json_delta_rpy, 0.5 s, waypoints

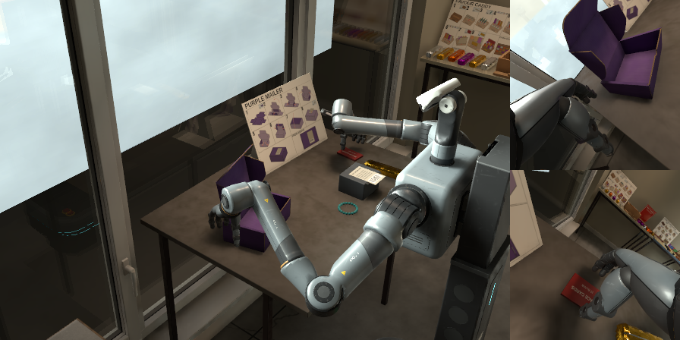R 590 -488 58, 1 0 -100, -11 -99 0, 73, tips 17 2 124, 28 91 125, 6 91 125, -17 92 121. L 535 369 145, -2 1 -100, -88 47 2, 93, tips 16 8 123, 29 -102 125, 6 -101 125, -17 -101 121. Camera -403 1477 1263, 51 -68 -53, -80 -60 0

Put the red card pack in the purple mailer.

{"right": {"position": {"x": 0.8, "y": 0.3, "z": -40.6}, "rotation": {"roll": -0.1, "pitch": -0.2, "yaw": 0.3}, "thumb": {"thumb_x": 0.1, "thumb_y": 0.1, "thumb_z": 0.0}, "index": {"index_x": -0.3, "index_y": 0.2, "index_z": 0.0}, "middle": {"middle_x": 0.0, "middle_y": 0.0, "middle_z": -0.1}, "ring": {"ring_x": 0.3, "ring_y": 0.2, "ring_z": 0.0}}, "left": {"position": {"x": -0.1, "y": -0.1, "z": 0.0}, "thumb": {"thumb_x": 0.1, "thumb_y": 0.1, "thumb_z": 0.2}, "index": {"index_x": 0.5, "index_y": -0.3, "index_z": 0.0}, "middle": {"middle_x": 0.0, "middle_y": -0.2, "middle_z": 0.2}, "ring": {"ring_x": -0.2, "ring_y": -0.1, "ring_z": 0.0}}}
